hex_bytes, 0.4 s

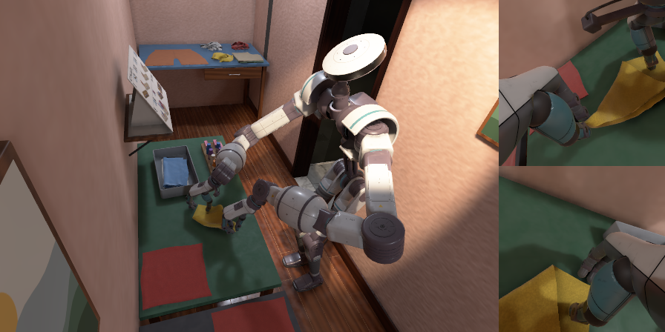R -164 1089 1030, 4 100 -1, -98 4 22, 50, tips 21 22 153, 29 93 154, 6 93 154. L 3 1008 844, -1 100 0, 98 1 20, 0, tips 21 -44 154, 32 -63 155, 6 -64 154. Base. Camera 1110, 4 62 78, 100 -7 0

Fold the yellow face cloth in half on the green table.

7FE7FC8078008008009CC7FF82380B8077D08058007E5800800800800800800800FFF800800800800800800800800800800800800
